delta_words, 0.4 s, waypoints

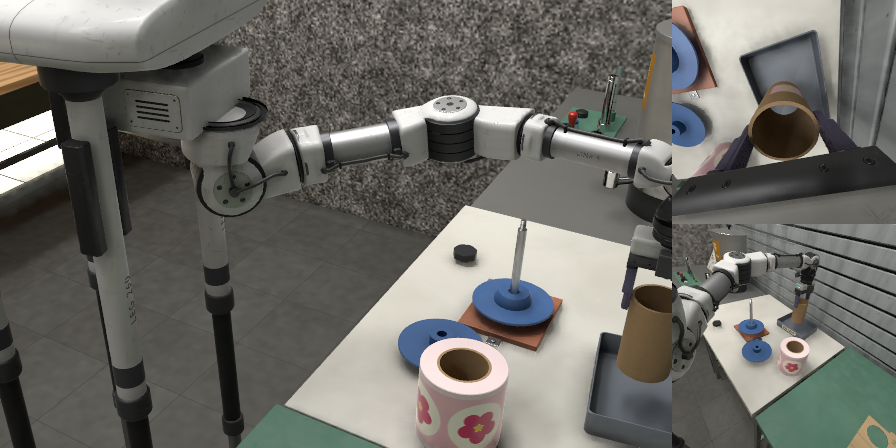R 488 680 957, -1 100 0, 90 0 -43, 79. Base. Camera 867, 0 49 87, 100 0 0

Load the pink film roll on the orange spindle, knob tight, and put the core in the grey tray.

R down 16 tipaway 0 close 10 B500500500
